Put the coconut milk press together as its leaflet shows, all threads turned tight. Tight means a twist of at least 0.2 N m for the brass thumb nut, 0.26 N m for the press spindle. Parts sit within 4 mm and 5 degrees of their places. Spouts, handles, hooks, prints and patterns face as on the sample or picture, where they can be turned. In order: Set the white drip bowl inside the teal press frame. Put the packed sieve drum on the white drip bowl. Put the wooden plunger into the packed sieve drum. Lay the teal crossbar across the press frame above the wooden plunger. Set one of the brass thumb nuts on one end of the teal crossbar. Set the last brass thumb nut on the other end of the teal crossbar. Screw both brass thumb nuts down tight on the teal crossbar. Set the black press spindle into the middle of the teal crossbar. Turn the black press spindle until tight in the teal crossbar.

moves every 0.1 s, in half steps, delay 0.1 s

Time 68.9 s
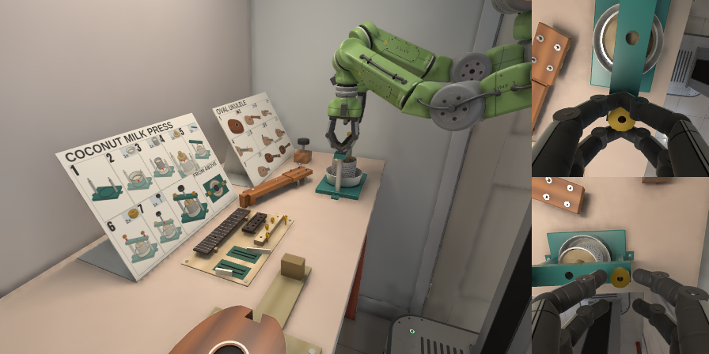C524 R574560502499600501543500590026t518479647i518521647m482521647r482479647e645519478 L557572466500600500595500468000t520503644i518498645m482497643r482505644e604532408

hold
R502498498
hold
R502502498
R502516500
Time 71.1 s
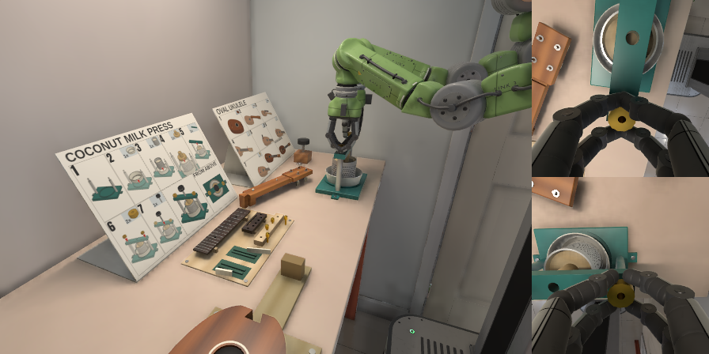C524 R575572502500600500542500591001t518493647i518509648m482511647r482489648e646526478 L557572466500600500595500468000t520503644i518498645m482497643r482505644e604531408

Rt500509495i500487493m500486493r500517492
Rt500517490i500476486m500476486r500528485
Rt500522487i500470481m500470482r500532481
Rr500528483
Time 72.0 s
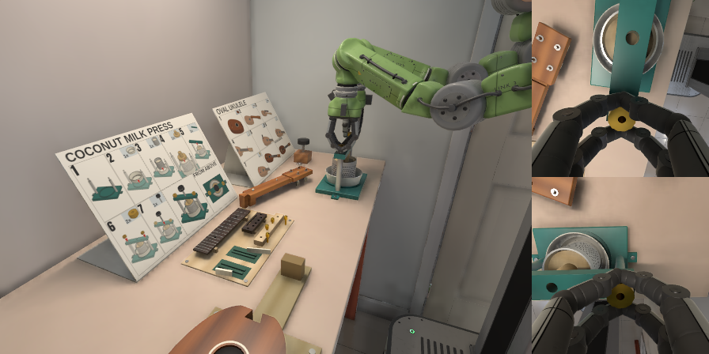C524 R575573502500600500544499590000t520497645i518504645m482504644r482498643e646527478 L557572466500600500594500466000t520503644i518498645m482497643r482505644e604531408

R500498500500576500500 L502498496500578500500
R500498498500598500500i500473483r500524485 L500498498500598502500i500527482
R500498500502610500500 L500498498500606502500t498484491
R500498500502612500500 L500498496500608500500
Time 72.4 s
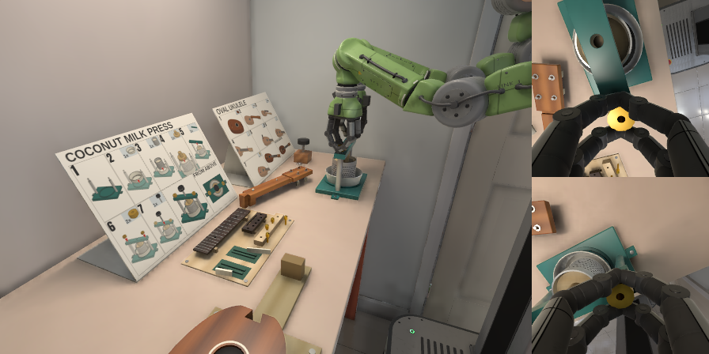C524 R575573502500600500588500548000t520497645i518504645m482504644r482499643e645530478 L557572466499600500557501418000t520502644i518497645m482498643r482504644e605529407

R500498500500610500500 L500498496500610500500t498484490
R500498500500610502500e496508502 L500498496500610502500i500528482m500524485
R500498500502612500500e498500500 L500498496500610502500
R502498500500612500500e498498500 L500500498498610502500
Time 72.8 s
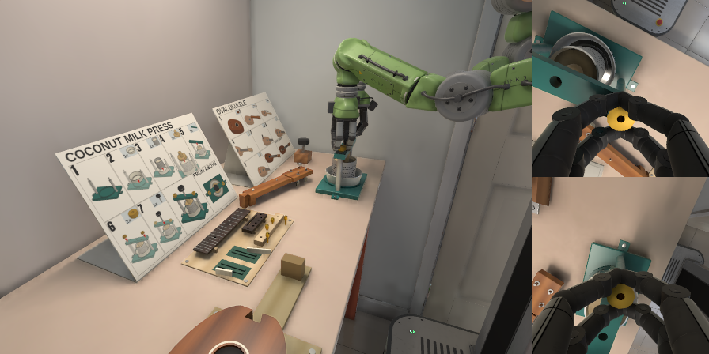C524 R575573502500600500595500468000t520497645i518504645m482505644r482499643e645532478 L558572466500600501478501402000t520502644i518496646m482498644r482503644e605525406

R502498500500612500500 L498500498500608502500i500529481
R500498500500612500500e498500502 L498498496500608502500
R500498498500610500500e500494500 L498498496500610502500
R502496498502610500500e500496500 L498500498500610502500t498485491
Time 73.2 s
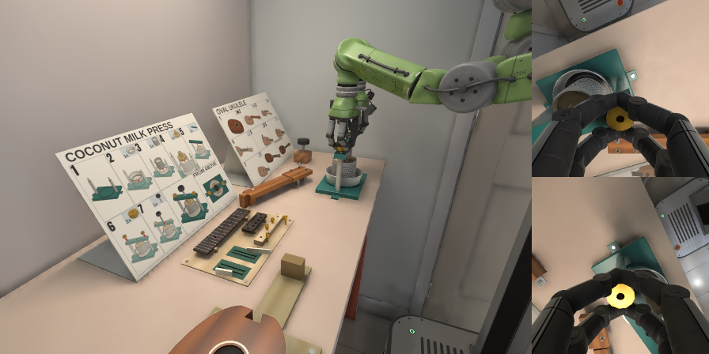C524 R575573502500600500540500408000t520497645i518504645m482505644r482499643e645532479 L558572466500600500413500450000t520501643i518495646m482498643r482503644e605521406

R502496498502610500500e498500500 L498500496500608500500
R500498498500610502500e498500502 L498498496500610502500
R502496498500610502500e500498502 L498500496500610502500
R502496498500610500500e498498502 L498500498500610502500e498498500
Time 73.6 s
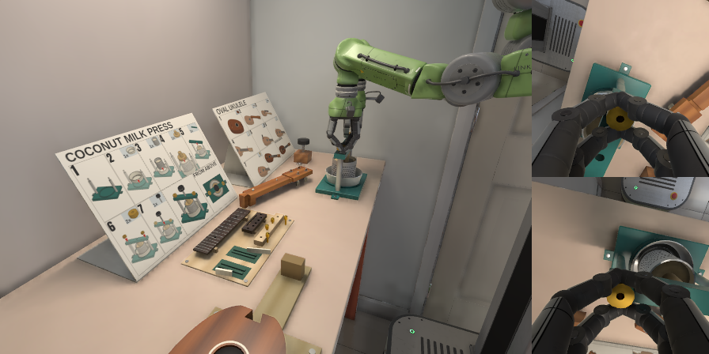C524 R575573502500600500460500408000t520497645i518504645m482504644r482499643e645532478 L558572466500600500404500530000t520501643i518495646m482498643r482503644e606517406

R500498498500610500500e496502502 L498498498500608500500
R500496498500610500500e498500500 L498498496500608500500e498502500
R500496498500610502500e498500500 L498500498502610500500
R500496498502610502500e500498500 L498500498502610502500r500474483e500504500
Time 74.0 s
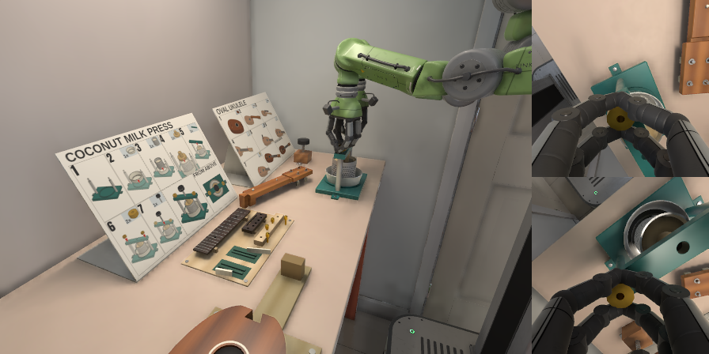C524 R575573502501600500405500468000t520497645i518504645m482504644r482499644e644532479 L558573466500600500457500590000t520501643i518495646m482498643r482503644e606517406

R500496498502610500500 L498498498500608502500
R500496498500608500500e498502500 L498498498500608500500e498502502
R500496498500608502500e498498500 L498498498500610500500e498506502
R500494498502606500500m500476485 L498498498500606500500
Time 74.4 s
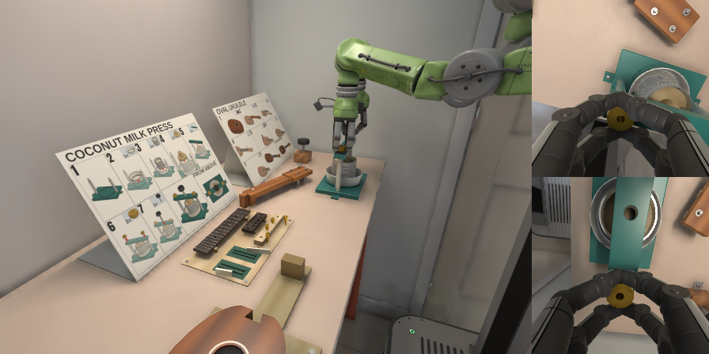C524 R575573502500600500412500547000t520497645i518504645m482504644r482499644e644533479 L558573466500600500536500593000t520501643i518495646m482498643r482504644e606517406

R500494498502588500500t498511493i500482489m500484491r500515491 L498498498500586500500t499492495i500520487m500515491r500483489
R500494498500562500500t499497499i500499498m500500499r500497499e496504502 L498496498500562500500t499506501i500502497m500498499r500500498e498504502
R500494498500534500500t499487501i500512501m500512502r500485502 L500496498500534500500t499516503i500488501m500485503r500513502
Rt499486502i500515502m500514502r500483503 L500496500t499516503i500484502m500483503r500514502
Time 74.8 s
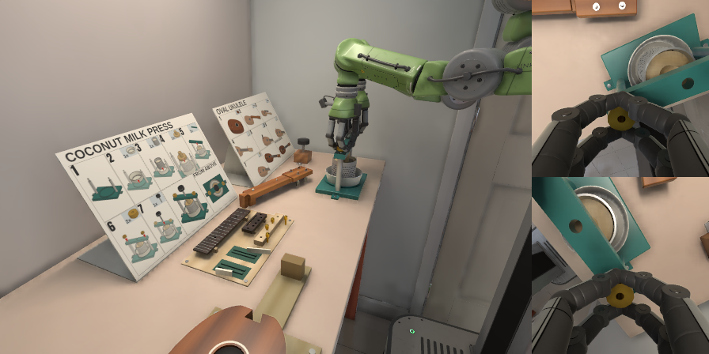C524 R575573503501600500452500588000t520494645i518505645m482505644r482496644e644534479 L557573466500600500581500558000t520504644i518496644m482497643r482506644e606517406

Rt498487502i500516502m500515503r500484503 Lt498515503i500483503m500482504r500514503
Rt499495501i500508501m500507501r500488502 Lt499505501i500491501m500487502
Rt499500500i500501500m500501500r500498500 Lt499500500i500498500m500497500r500502500
Rt500502500r500502500 Li500502500m500502500r500499500
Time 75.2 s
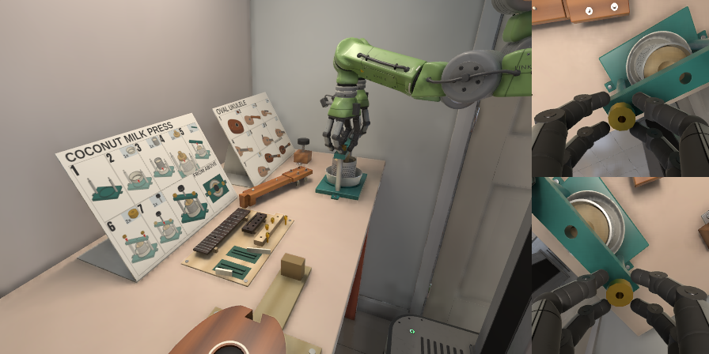C524 R575572502501600500454500589024t518480647i518520647m482520647r482478647e644534479 L557572466500600500582500557024t518520647i518480647m482478647r482520647e605517406

Ri500498500 Lm500504500
R504500500 L504498500
Rr500501500 Lr500499500
hold
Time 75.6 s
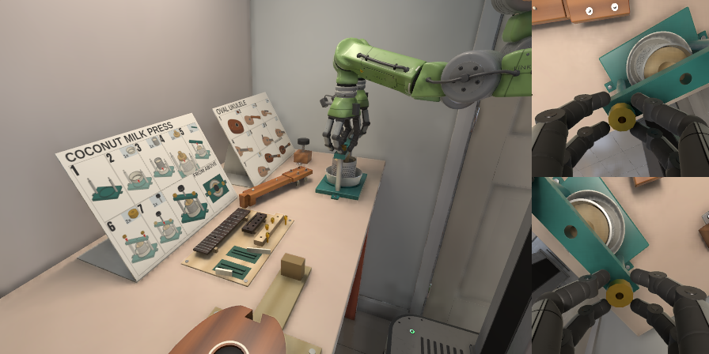C524 R575572503501600500454500589020t518482647i518518646m482518646r482481647e644534479 L557572466500600500582500557021t518518647i518482647m482482647r482519647e606517406

hold
R500498498500476500500 L500500498500478502500
R500498498500450500500 L500500498500450502500
R502498498500422500500 L502498498502422500500
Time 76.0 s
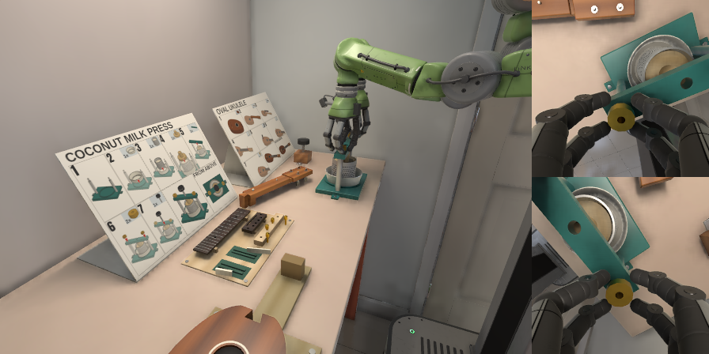C524 R575572503501600500439500579020t518482647i518518646m482518646r482482647e644533479 L557572466499600500571501571020t518518647i518482647m482482647r482518647e606518406

R504500498500402500500 L502496498502402500500
R502500498500392500500 L502498498500392500500
R502498498500390500500 L502500498500390500500
R502498498500390500500 L502500498500390500500
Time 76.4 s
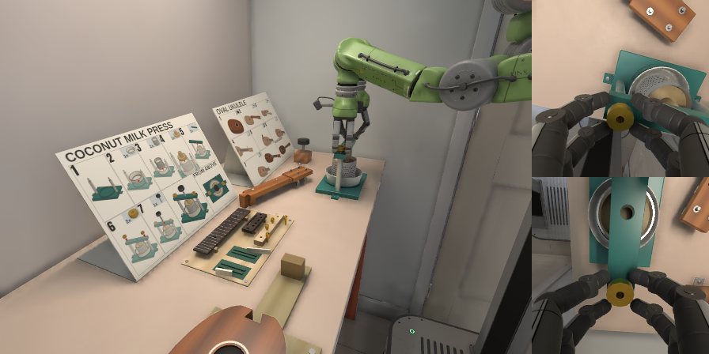C524 R575572502500600501401500513020t518482647i518518646m482518646r482482647e645530478 L557572466499600500501500600020t518518647i518482647m482482647r482518647e605522406

R502500498500390500500 L502498498502390500500
R500500498500390500500 L502500498500390500500
R502498498500390498500 L502500498500390500500
R502498500500390498500 L500498500500390500500
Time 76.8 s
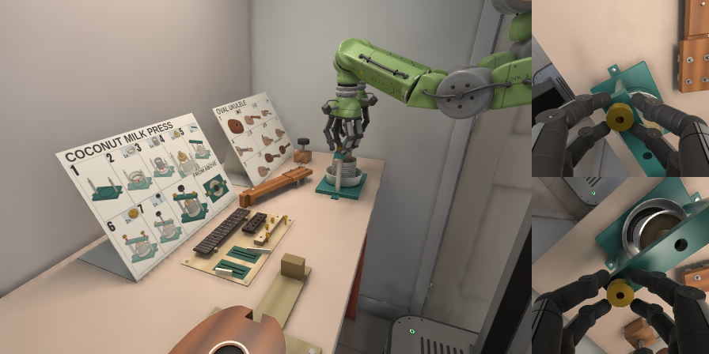C524 R575572502500600501424501435020t518482647i518518646m482518646r482482647e646527478 L557572466499600500427499568020t518518647i518482647m482482647r482518647e605526407

R502498498500390500500 L502498498500390500500
R502498498500390500500e504476498 L502498498502390500500
R502498498500390500500 L502500498502390500500
R502498498500390500500e498492500 L500500498500390500500e496508504
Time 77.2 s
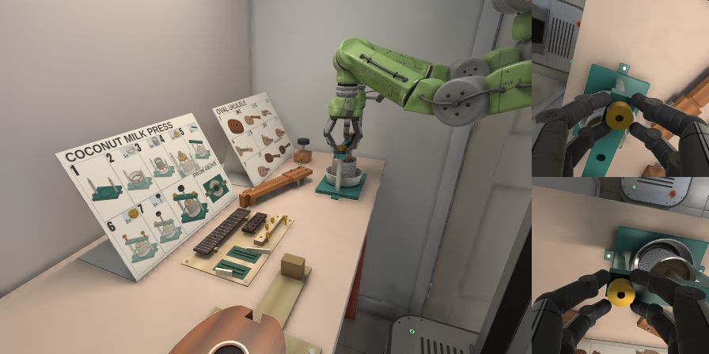C524 R575572502500600500497500400020t518482647i518518646m482518646r482482647e647522478 L557572466499600500400499491020t518518647i518482647m482482647r482518647e604530408

R502500498500390500500e496504502 L502498498500390500500e498498504
R500500498500390500500 L502498498500390500500
R502498500500390500500e498500502 L502500498500390500500e498504502
R502498498500390500500 L500500500502390500500
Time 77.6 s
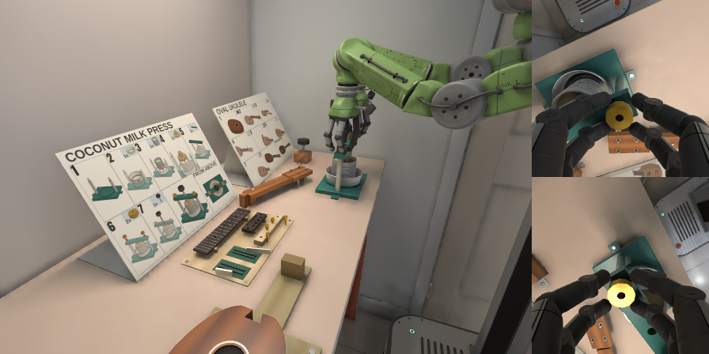C524 R575572503500600500572500430020t518482647i518518646m482518646r482482647e647522478 L557572466499600500440499420020t518518647i518482647m482482647r482518647e604531408

R502498498500390500500e498500500 L502498500502390500500e498506502
R502498498500390498500e496504502 L502498498502390500500e498498502
R502498498500390500500 L502500496500390500500
R502500498500390500500e500500500 L500498498500390500500e498504504
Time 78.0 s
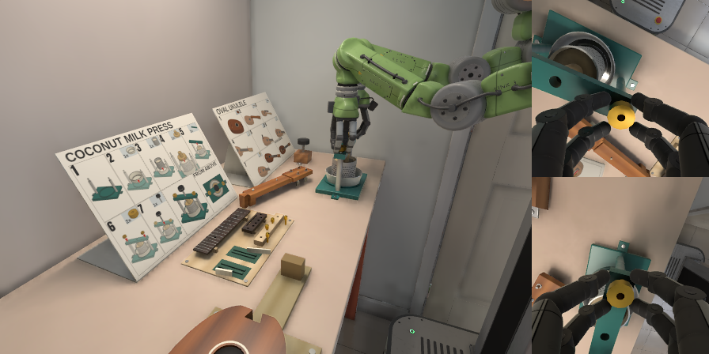C524 R575572503500600500600500506020t518482647i518518646m482518646r482482647e647522478 L557572466499600500518500402020t518518647i518482647m482482647r482518647e604532408

R502500498500390500500t500503500i500498500m500498500r500503500e498508500 L502498498502390500500t500497500i500503500m500503500r500497500e498498502
R500498498500390500500t500506500i500495500m500495500r500505500 L502498498502390500500t500495500i500506500m500505500r500495500
R502498498500394500500r500505500e498500500 L502498498502394500500t500495500m500505500r500495500e498506502
R502498498500412500500t500506500i500495500m500495500r500506500 L502498498500412500500t500495500i500506500m500505500r500495500
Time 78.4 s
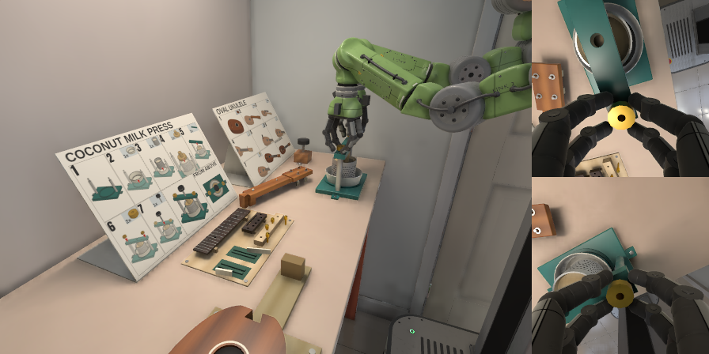C524 R575572502500600500564499577011t518487647i518515647m482515646r482486647e647522478 L557572466499600500584501446012t518514647i518486647m482486647r482514647e604533408

R502498498500442500500t500506500i500495500m500495500r500506500 L502500498500442500500t500495500i500506500m500505500r500494500
R502500498500500500500t500506500i500495500m500495500r500503500 L500500500500502500500t501500500i500506500m500506500r500494500
R502502500500556500500t500506499i500495500m500495500r500500499 L500502498500556500500i500506500m500506500r500497500
R502502500500590500500t500503499i500495500m500495500 L500502498500590500500t500494498i500507497m500506497r500492496
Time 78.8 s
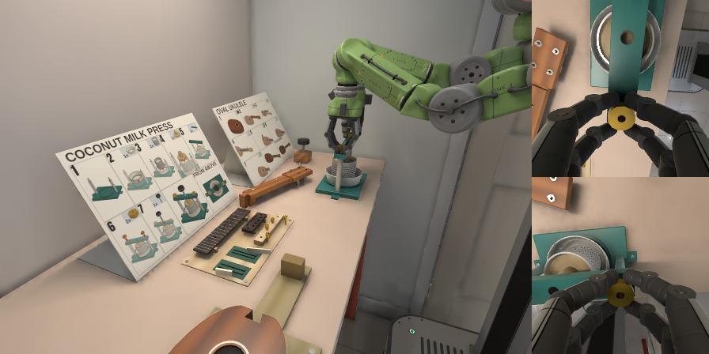C524 R575572502500600500560500580002t518492647i518510647m482510647r482489647e647523478 L557572466500600500586500450005t519512647i518491648m482491647r482511648e604533409

R502502500500606500500t500501499i500494500m500500499 L502502498500606500500t499485494i500518490m500516491r500480489
R502500498500610500500t500507497i500493497m500493497r500508497 L502500498500610500500t499478489i500529482m500525484r500470482
R502500498502612500500t500515492i500482489m500481490r500520491 L502498498500610500500t499478488i500531480m500528482r500470481
R500500498502612500500t500523487i500473481m500471483r500530483 L500498498500610500500m500526484r500471483
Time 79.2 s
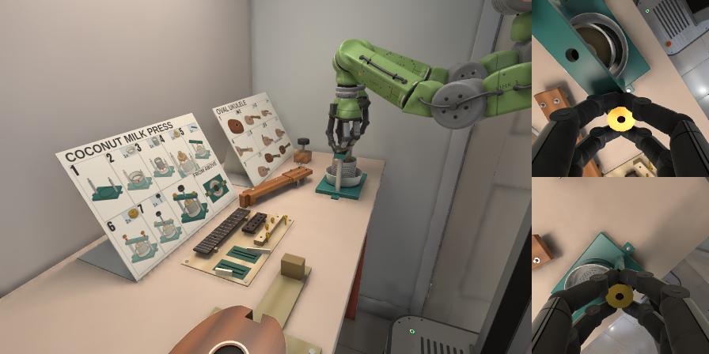C524 R575573502501600500599499511000t519494646i518506646m482507646r482492645e646527478 L558573466500600500523500403000t519505644i518494646m482496644r482506645e604530408

R500498500500612500500t500523487i500471481m500471482r500529483 L500496498500612502500
R500496500500610502500i500474483e494512502 L500496498500612502500
R500496500502610502500t499519489i500474484r500525485 L500496498500610500500
R500496500502610500500 L500496498500610500500
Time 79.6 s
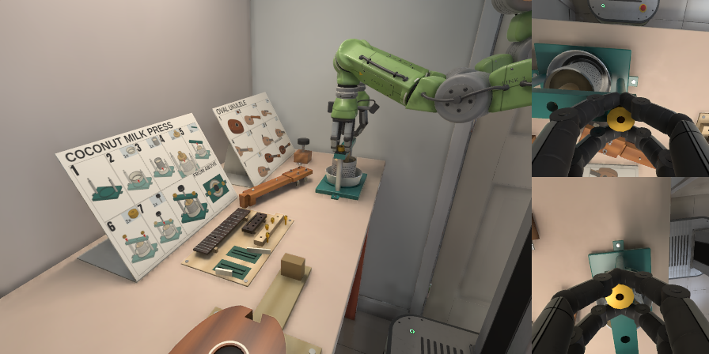C524 R575573502500600500575500434000t520498645i518504644m482504644r482497643e645531478 L558573466500600500443500418000t519505644i518494646m482496644r482506645e605526407

R502496500500612500500t498519489 L498496498500610502500
R502496502500612500500e496502502 L498496498500610502500
R502496502502610500500m500475484e498494502 L500496498500612502500
R502496500502610500500i500473483 L498496498500612502500
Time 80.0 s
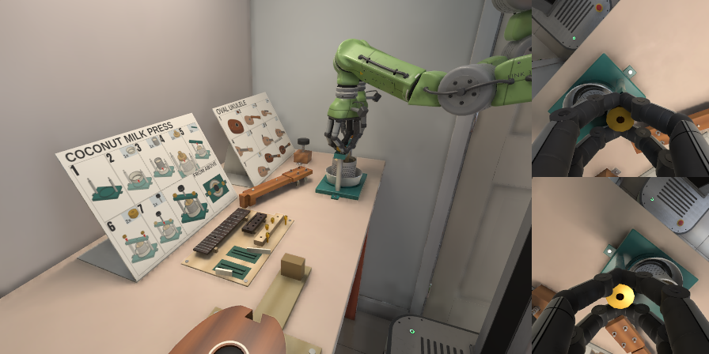C524 R575573502501600500501500400000t520498645i518504645m482503644r482497643e645532478 L558573466500600500401500487000t519505644i518494646m482496644r482506645e606522406

R502496500500612502500e498500502 L498496498500610502500
R502496500500610502500e500494500 L498496498500610502500
R502496500502610500500m500474484e500496500 L498496498500610502500
R502496500502612500500 L498496498500610500500
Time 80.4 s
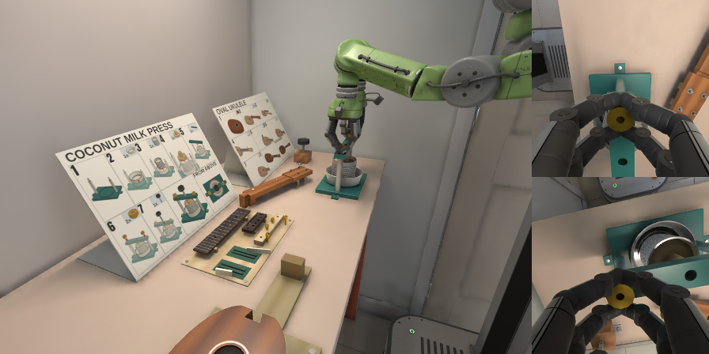C524 R575573502501600500426501432000t520498645i518504645m482503644r482497643e644532479 L558573466500600500424500565000t519505644i518494646m482495644r482506645e606519406

R502494500500612502500e500500500 L498496500500612500500
R502496500500610502500r500524485e502494500 L498496500500612502500e498496502
R502496500502610500500e500496500 L498496500500610502500e500506502
R502494498502610500500e496502500 L498496500500610502500
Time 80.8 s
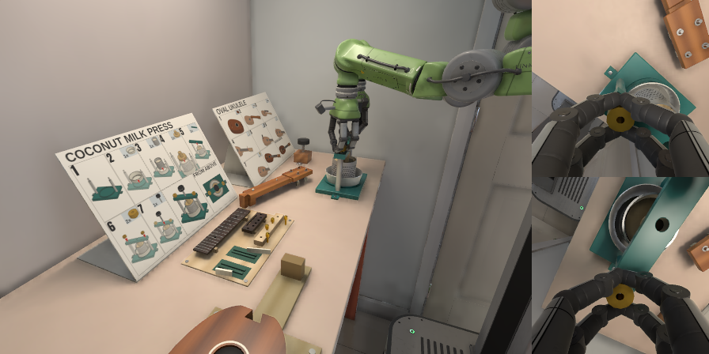C524 R575573502501600500400501509000t520498645i518504645m482503644r482497644e644533479 L558573466500600500497500600000t519505644i518494646m482496644r482506645e606517406

R502494498500610502500e498500500 L498494500500612502500e498500500
R502494500500612502500 L498494500500612502500
R502494498502610500500e496504502 L500494500500608500500t500484491i500529482r500473483e498502502
R502492498502600500500t498511493i500481489m500484490r500516491 L500492500500598500500t500490494i500520488m500517490r500481489
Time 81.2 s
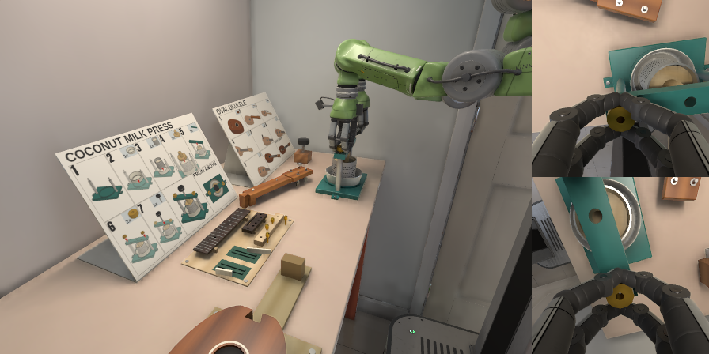C524 R575573502500600500440500580000t520498645i518504645m482502644r482497644e644534479 L558573466500600499572501570000t519505644i518494646m482496644r482506645e606517406

R502492498500582500500t499496499i500499498m500501498r500499499 L500492500502582500500t499503499i500502497m500500498r500498497
R502492498500548500500t499485501i500512501m500514501r500487502 L500492500502550500500t499512502i500489501m500488502r500510501
Rt499484502i500515502m500515502r500485502 Lt499512502i500487501m500486502r500512501
R502494498t498486502i500516503m500515503r500485503 Lt499512503i500486502m500485503r500512502
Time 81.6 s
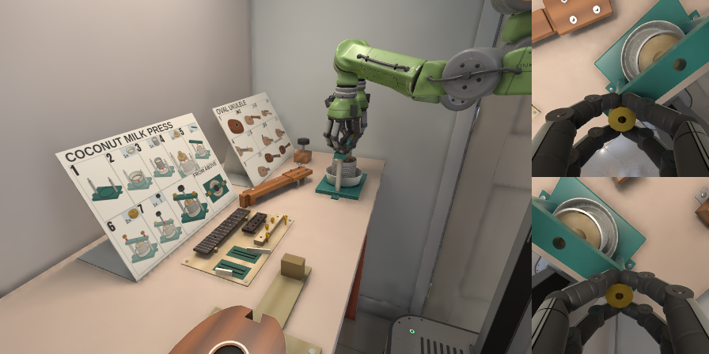C524 R575572503500600500475500597011t520485646i518513646m482513645r482487646e644535479 L557572466500600500593500536012t519514646i518487646m482488645r482514646e606516406

R502500498500500500500t499495500i500508501m500507501 Li500494501
Rt499500500i500502500m500501500r500498500 Lt500501500i500499500m500498500r500501500
Rt500502500i500498500r500502500 Lm500501500
R502500498500494500500i500498500 L500500498500494500500m500502500
